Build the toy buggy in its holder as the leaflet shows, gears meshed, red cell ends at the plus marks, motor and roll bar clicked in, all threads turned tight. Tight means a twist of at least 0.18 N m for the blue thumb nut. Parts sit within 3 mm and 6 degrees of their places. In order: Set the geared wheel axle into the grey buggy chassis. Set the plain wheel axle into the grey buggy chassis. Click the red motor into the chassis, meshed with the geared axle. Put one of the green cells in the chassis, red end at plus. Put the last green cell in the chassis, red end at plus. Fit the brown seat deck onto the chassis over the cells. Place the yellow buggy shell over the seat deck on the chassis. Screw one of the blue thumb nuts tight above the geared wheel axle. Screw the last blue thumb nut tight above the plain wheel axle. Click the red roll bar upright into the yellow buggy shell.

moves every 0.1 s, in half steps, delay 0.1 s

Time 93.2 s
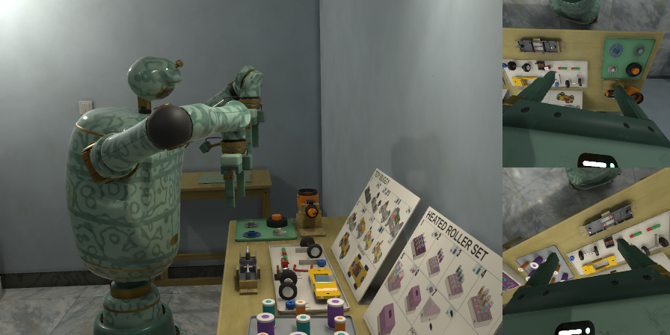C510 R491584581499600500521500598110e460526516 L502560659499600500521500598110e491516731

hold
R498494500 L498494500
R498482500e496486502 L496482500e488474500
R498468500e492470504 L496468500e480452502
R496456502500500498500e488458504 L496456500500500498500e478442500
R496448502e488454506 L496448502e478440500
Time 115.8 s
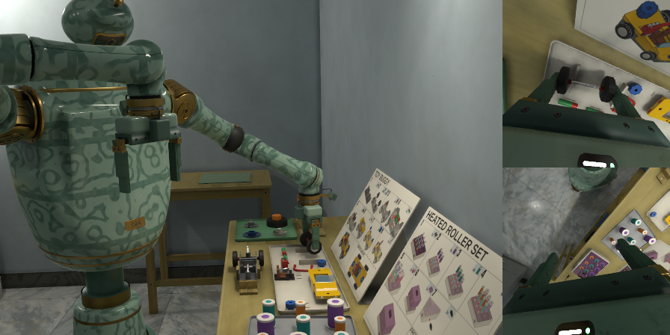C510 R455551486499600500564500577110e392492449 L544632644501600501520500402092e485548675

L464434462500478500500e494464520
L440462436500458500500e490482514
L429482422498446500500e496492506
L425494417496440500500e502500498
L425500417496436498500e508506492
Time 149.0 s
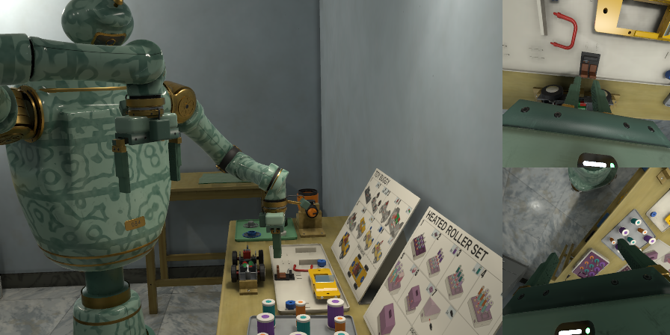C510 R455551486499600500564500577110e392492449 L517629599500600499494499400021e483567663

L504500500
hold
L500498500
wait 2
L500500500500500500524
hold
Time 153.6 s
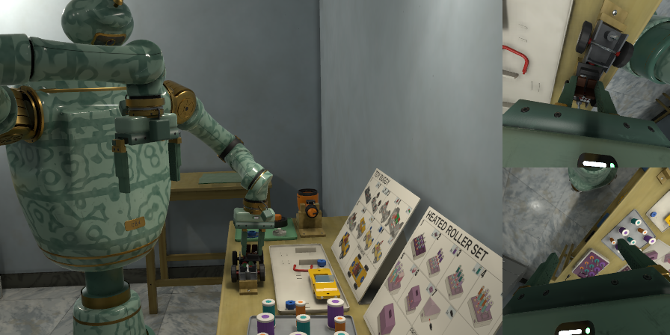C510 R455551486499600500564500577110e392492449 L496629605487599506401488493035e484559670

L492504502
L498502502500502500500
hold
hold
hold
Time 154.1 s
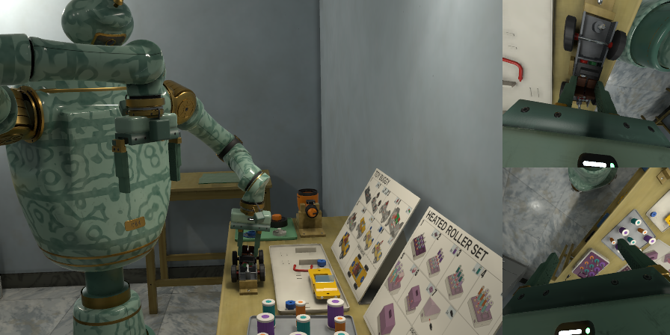C510 R455551486499600500564500577110e392492449 L495630605487599506401487498035e483559670

L498500498
L498500496
L500502496500500498500
L500506498
L500508500
L500506500
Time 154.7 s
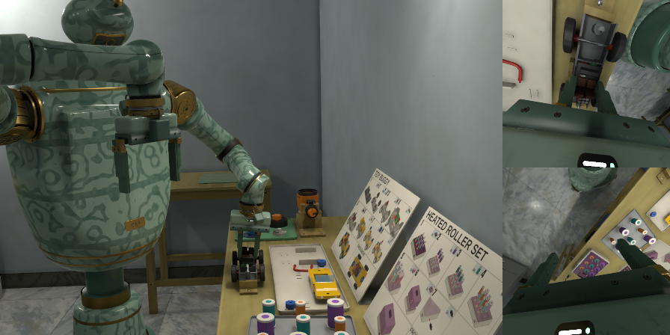C510 R455551486499600500564500577110e392492449 L495631605488599506401488499035e483561669

hold
L502502498
L502504496498500496500
L500506498494500488500
L498506500492500484500
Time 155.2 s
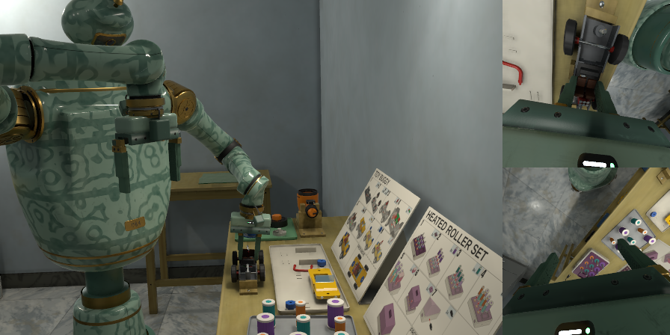C510 R455551486499600500564500577110e392492449 L495632604491600504400492499035e481561670

L498506502492500486500
L498504502494500490500
L498502500
hold
hold
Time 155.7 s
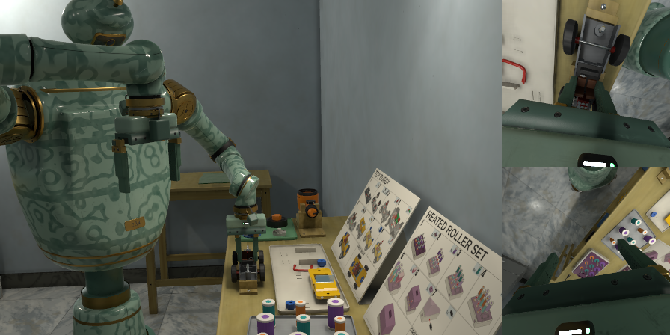C510 R455551486499600500564500577110e392492449 L495633605499600500400499499035e477561672

L500500500500500500536
hold
hold
hold
hold
L502490498e500500500
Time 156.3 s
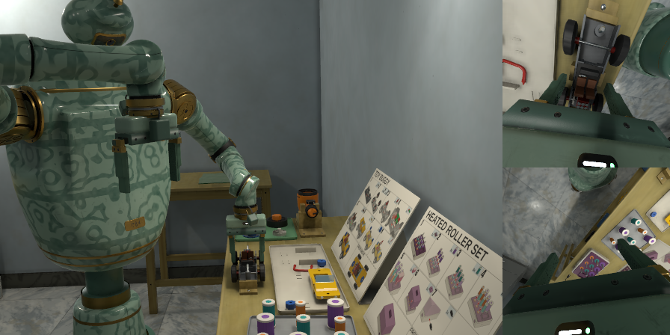C510 R455551486499600500564500577110e392492449 L495633605499600500400499499071e477561672

L508476496e508496498
L524474486500474500500e514504488
L544478474500440500500e518522474
L554486468500418500500e516532464
L554492470500408500500e514534460
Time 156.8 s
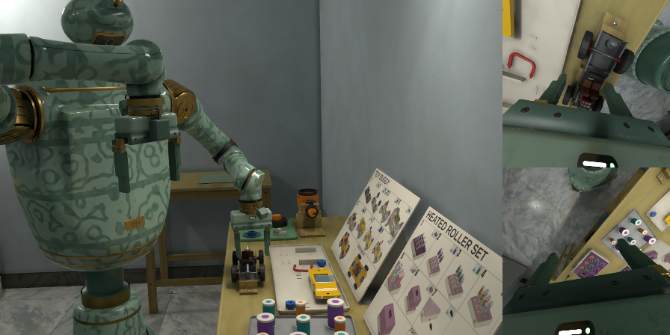C510 R455552486499600500564500577110e392492449 L502628600499600500405499469071e481565667

L550496472500404500500e512532460
L548498472498402498500e512530460
L548498472498404498500e512528460
L546498474500404500500e514524460
L544498474500404500500e514522458
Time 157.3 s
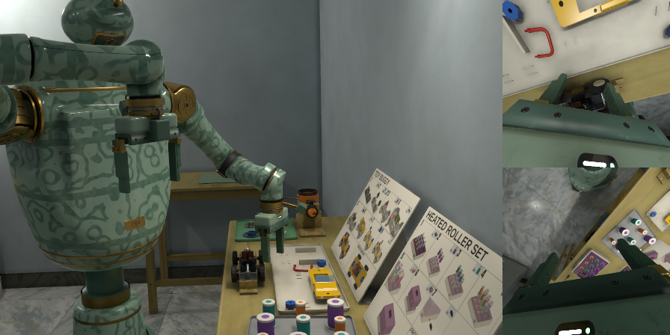C510 R455551486499600500564500577110e392492449 L515628592499600500466500406071e485572656

L544498474498404498500e514520460
L544498474498404498500e514518460
L544498474498404500500e516516456
L546498474498404500500e516514454
L546498474500404500500e516512452
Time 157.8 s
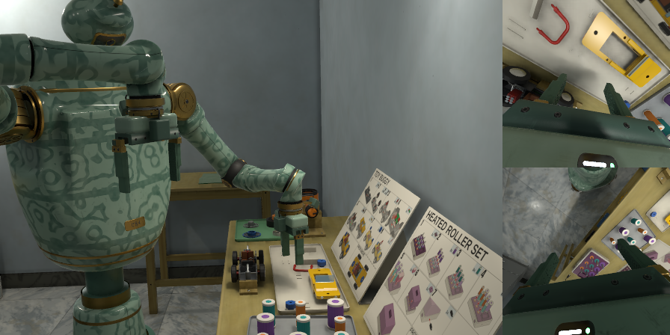C510 R455551486499600500564500577110e392492449 L528628585499600500554500416071e489577644

L548498472500406500500e518510448
L550498472498408500500e518508448
L546500474498418498500e516506452
L540500476500434498500e514502456
L532502482500456498500e510500466
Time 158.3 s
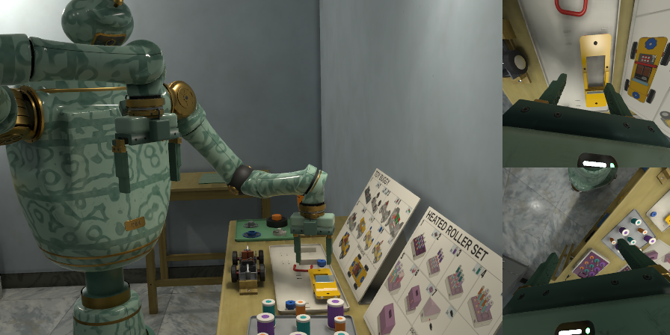C510 R455551486499600500564500577110e392492449 L541628578499600500599501484071e494579630

L520504488498476498500
L510504494
L502502500500498500500
hold
L500498500
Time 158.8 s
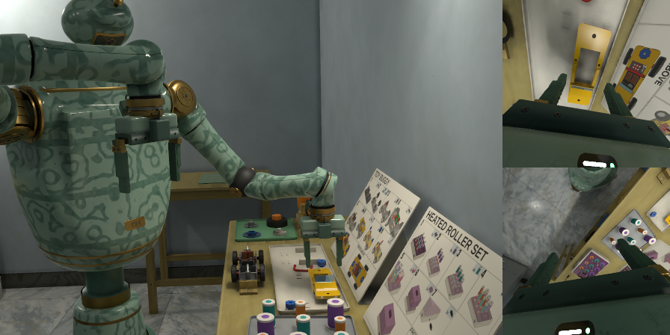C510 R455551486499600500564500577110e392492449 L544629575499600500600501501071e495579627

hold
hold
L498508500
L498518500
L498532498
L498542498502500502500
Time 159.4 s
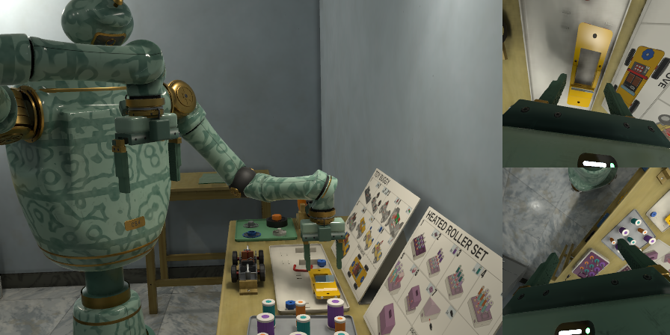C510 R455551486499600500564500577110e392492449 L544633575499600500600501500071e494580626

L498542498
L498536500
L498524502
L500514500
hold
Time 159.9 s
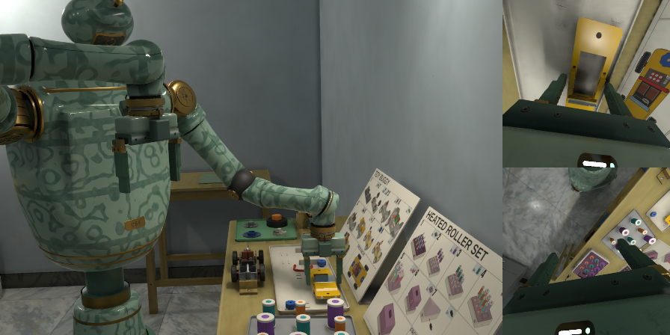C510 R455551486499600500564500577110e392492449 L544642575498600501600502500071e493581624

hold
hold
hold
L498500502500500500485
hold
hold
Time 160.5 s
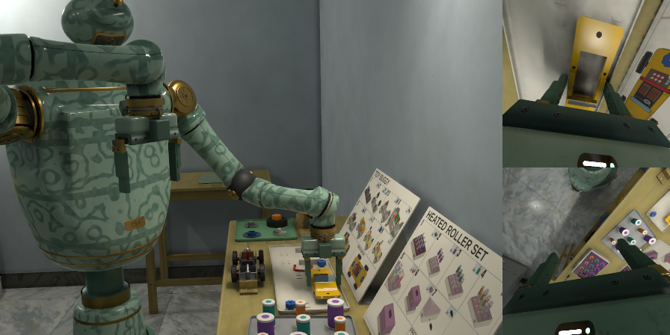C510 R455551486499600500564500577110e392492449 L544642575498600501600502500060e493581624

hold
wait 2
L500482500
L498460500
L496428502
L490406506
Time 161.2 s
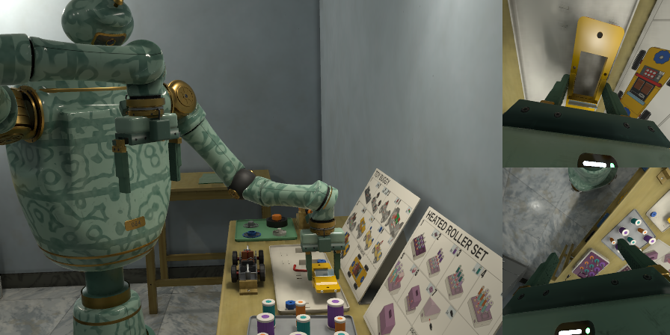C510 R455551486499600500564500577110e392492449 L544633575499600501600501500060e494580626

L462418522e496494540
L428448540
L406476551
L398494557e449496588
L396500559500500502500e437494586
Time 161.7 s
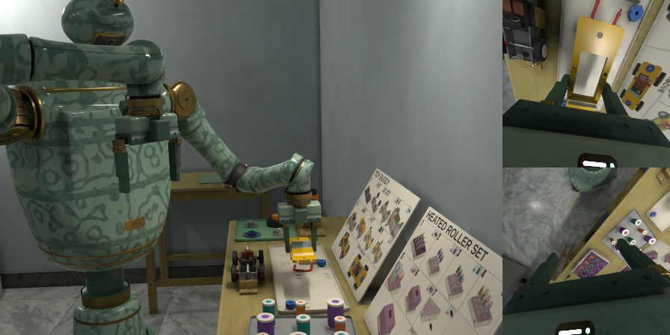C510 R455551486499600500564500577110e392492449 L525621586500600500600500501060e487578645

L396502559e433488582
L396502557e427486576
L400504555e422484567
L418514545e422490549
L440526534
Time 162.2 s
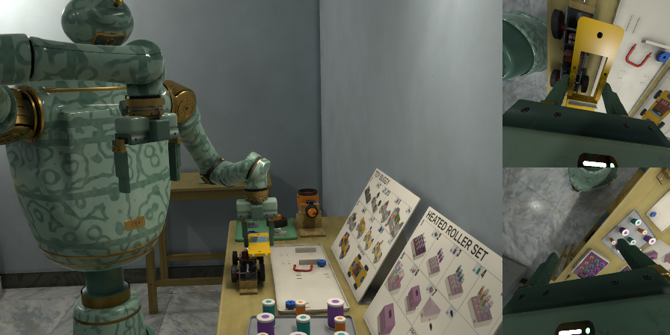C510 R455551486499600500564500577110e392492449 L499622601500600500600500501060e466575663

L466528518
L488524506
L498514502
hold
hold
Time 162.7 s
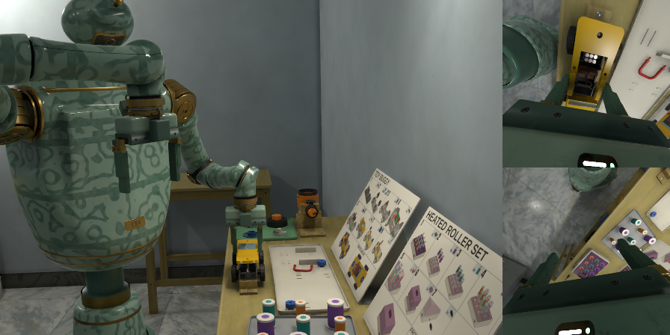C510 R455551486499600500564500577110e392492449 L495627603499600501600501501060e459576665

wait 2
L500500500498502500500
L500502502
L498506502498500498500
L498508500
L500508500
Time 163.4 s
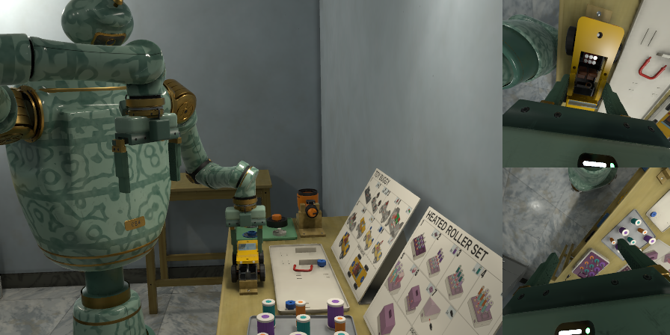C510 R455551486499600500564500577110e392492449 L494628603500600500600500501060e457576665

L500510500
L500510500e490506494
L500510500
L500510500
L500510500
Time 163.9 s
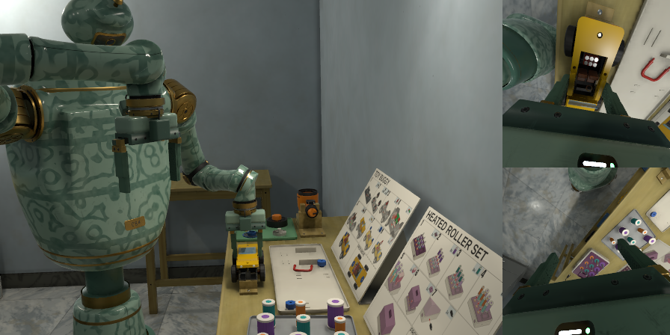C510 R455551486499600500564500577110e392492449 L494631603500600500600500501060e456577664

L500510500
L500510500
L500510500
L500510500
L500506500
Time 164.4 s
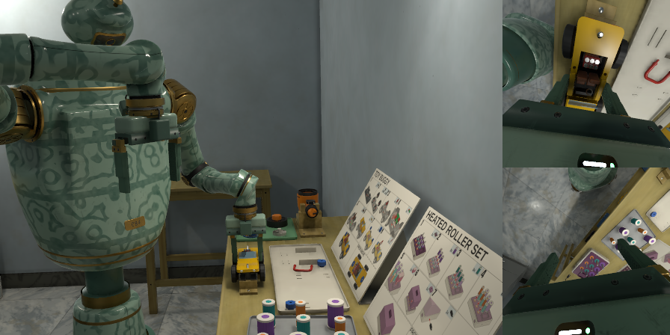C510 R455551486499600500564500577110e392492449 L494634603500600500600500501060e455578663

L500500500500500500500
hold
hold
hold
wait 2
L500500500498500500510
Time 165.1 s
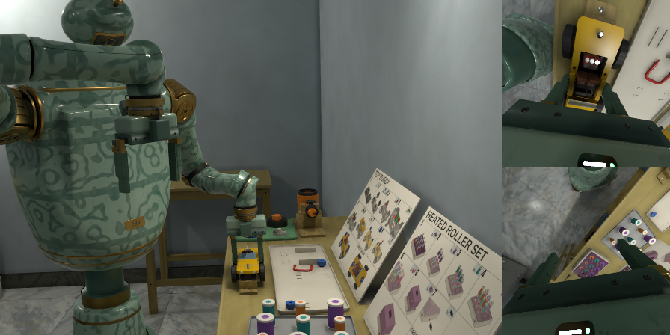C510 R455551486499600500564500577110e392492449 L495634603500600500600500500060e455578663

L500500500498500500507
L500498500
L498486500
L500470502
L520452506500494500500
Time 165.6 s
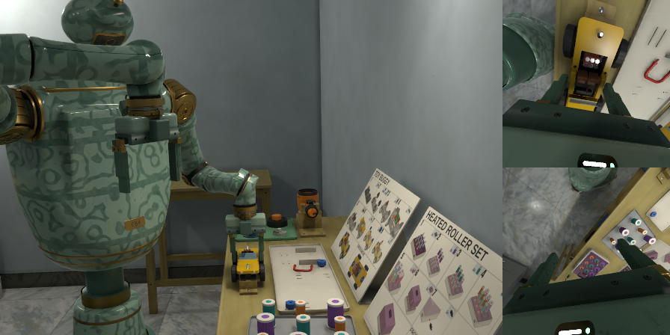C510 R455551486499600500564500577110e392492449 L495631603500600499600500501067e456577664

L542440510500484500500
L574454518500470500500e556486500
L598480523500456502500e554494488
L610496525500446502500e554498480
L612498527500442500500e554498476
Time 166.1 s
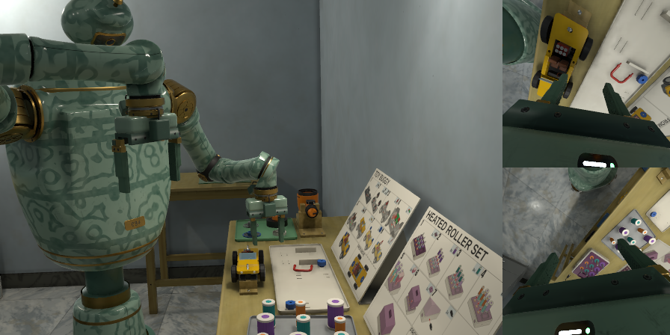C510 R455551486499600500564500577110e392492449 L516622608499600499594501533067e470574663

L612498527500440498500e554498472
L612498527500442498500e556498468
L606506527500446498500e552502462
L598520525500454498500e544506456
L566540516500470498500
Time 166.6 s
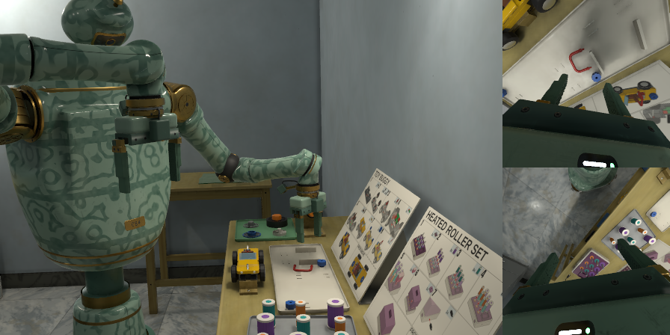C510 R455551486499600500564500577110e392492449 L545624615499600500566501575067e485574654

L530556506
L508550502
L500534500
L500518500
hold
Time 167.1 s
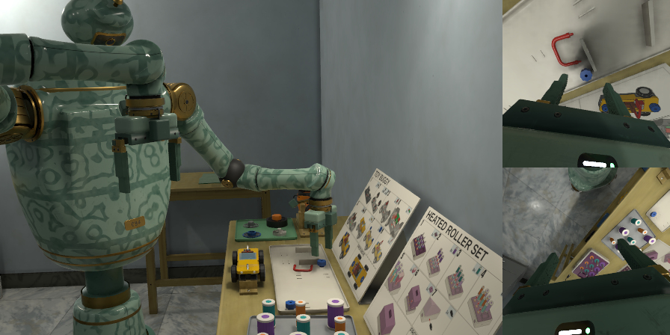C510 R455551486499600500564500577110e392492449 L549635616499600500562501578067e485577649

hold
hold
L498500500
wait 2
L498508500500500500469
L496518502
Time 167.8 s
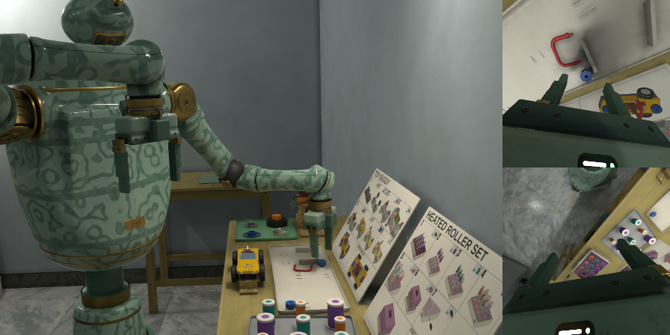C510 R455551486499600500564500577110e392492449 L549636616500600500562500578061e485577649

L496526502
L498530502
L498524502500500500500
L500514500
L500506500
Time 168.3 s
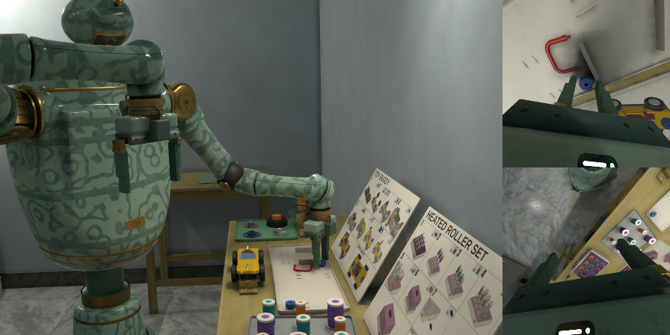C510 R455551486499600500564500577110e392492449 L548642616499600500562501578036e484578647

hold
hold
hold
L500500500500500500482
hold
hold
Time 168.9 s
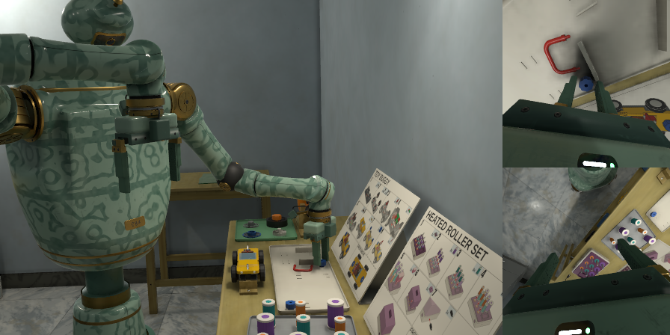C510 R455551486499600500564500577110e392492449 L548643616499600500562500578025e484578647

hold
L498500500500500500492
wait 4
L500484500
L498464500
L490434502e500488520
L478414504500496502500
